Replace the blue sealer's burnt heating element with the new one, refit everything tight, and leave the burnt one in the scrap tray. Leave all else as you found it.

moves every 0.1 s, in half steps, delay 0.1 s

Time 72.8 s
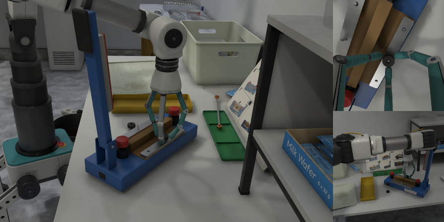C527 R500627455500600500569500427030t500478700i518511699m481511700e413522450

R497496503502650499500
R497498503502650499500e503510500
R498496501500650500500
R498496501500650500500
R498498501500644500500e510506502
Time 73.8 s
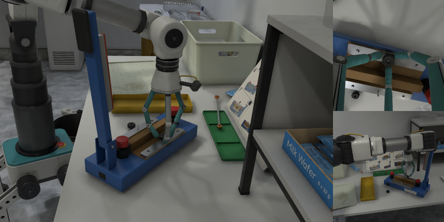C527 R500627455500600500420500440030t500478700i518511699m481511700e412523450

hold
hold
Rt500505500i496498500m505497500
hold
Rt500505500i496498500m505497500
Rt500505500i496498500m501500500
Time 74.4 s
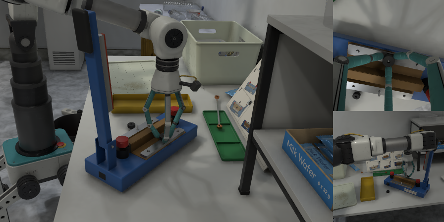C527 R500627455500600500420500440023t500482700i516509699m485509700e413523450

Rt500504499i496497499m506497498
Rt500509497i489493496m512493495
Rt500509496i488492495m514491494
Ri488493495m513492495
R498496501499476498500
R498496501499436498500
R498496501499396498500m513493496e506500501
R498496501500370500500
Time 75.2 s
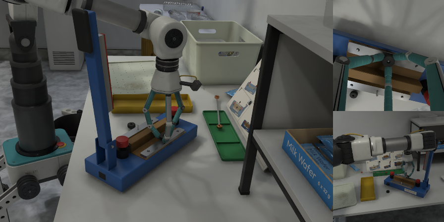C527 R500627455500600500427500432020t500484699i514509699m486508699e413523450

R498496501500360500500
R498496501500356500500e510498502
R498496501500356500500i490492496m514494495
R497496500500356500500e506506501
R497496500500356500500
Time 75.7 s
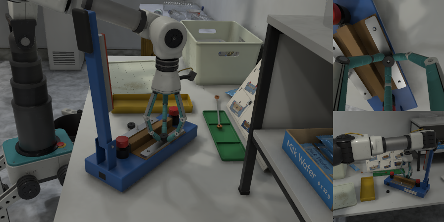C527 R500627455500600500509500400020t500484699i513509699m485508700e413522450

R498496501500356500500
R498496501500354500500e507498502
R498496501498354501500
R498496501500354500500
R498496501500356500500t500511497i488492496m515494495e507500502
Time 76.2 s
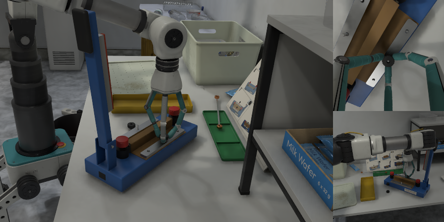C527 R500627455500600500587500451020t500483699i514508699m486508699e413522450

R498496501500356500500t500512496i486491494m517493494
R497496503499356498500t500511497i488492495m515494495
R497496503499356498500t500509498i489494496m512494496e506502501
R497496503500356500500t500509497
R498496501500356500500
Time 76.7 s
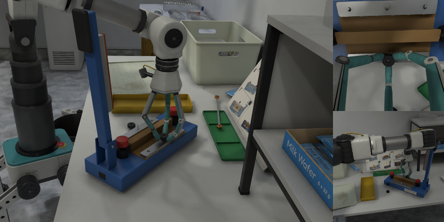C527 R500627455500600500589500545019t500484699i514508699m486508699e413521450

R498496501498354501500i489493496m513494495e510502502
R498496501497354500500t500510497i487492495m515493495
R498496501499354498500t500509498i489493496m513494496
R498496501500356500500e507500502
R498496501500356500500
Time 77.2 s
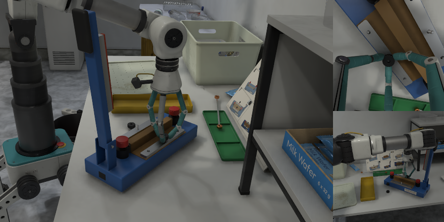C527 R500627455500600500513500599019t500484699i514508699m486508699e413521450

R498496501498356501500t500509497i487492495m513493495
R497496503498356501500i488493495m513494495e507498502
R497496503500356500500
R496496501500354500500e506506501
R496496501500378500500i487492495m513492495
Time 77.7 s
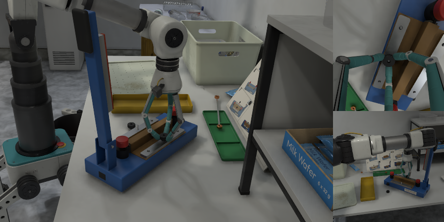C527 R501627455500600500425500566019t500484699i515508699m487509699e414520450

R497492500499420498500t500510497i485492494m514490494
Rt500512496i483491493m516489493
Rt500510497i485492495m514491494
R498494501500496500500t500508497i488494496m512493495
hold
